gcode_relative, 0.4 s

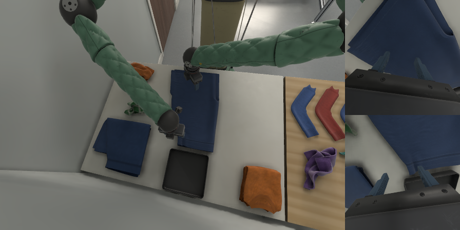R 818 -134 83, 0 0 -100, 0 100 0, 80. L 513 -91 82, 0 0 -100, 78 63 0, 67. Base. Camera 998 1 881, -32 -19 -93, -21 97 -13

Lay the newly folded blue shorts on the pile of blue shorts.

T2 G91 G1 X35.0 Y59.0 Z-0.7 A0.0 B0.3 C-14.6 S74.8
